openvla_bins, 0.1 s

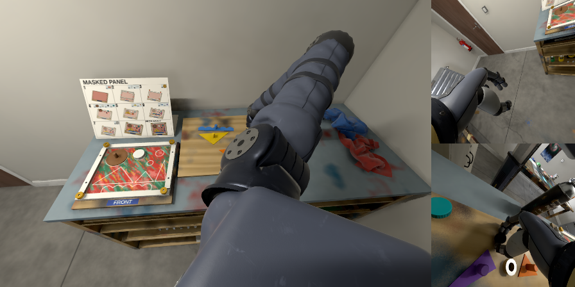R 165 73 732, 0 65 76, -18 74 -64, 29, tips 15 24 124, 23 67 126, 6 69 125, -10 40 66, -21 39 60. L -493 459 -60, 0 65 76, 72 53 -46, 34, tips 15 -22 124, 24 -72 126, 6 -71 125, -10 -40 66, -22 -39 60. Base. Head -66 49. Camera 1498, 0 -66 -75

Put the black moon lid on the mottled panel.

128 128 128 128 128 128 55 128 129 128 128 126 128 128 126 128 128 128 128 128 128 128 128 128 128 128 128 128 91 128 128 128 128 128 128 128 128 128 128 128 128 128 128 128 128 128 128 128 128
